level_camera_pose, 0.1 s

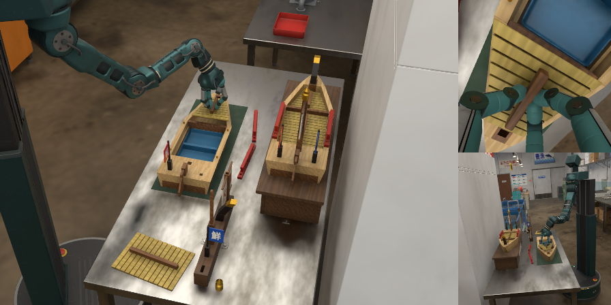R -37 1185 1706, 1 100 -1, -98 1 20, 4, tips 0 -19 152, 5 3 151, -6 3 148. Base. Camera 1294, 2 64 77, 100 -2 0
R491796677501600499402501520004t500500500i500500500m500500500 B500500500

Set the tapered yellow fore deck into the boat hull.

R489799679501600499403502522028t500532480i468481469m526485477
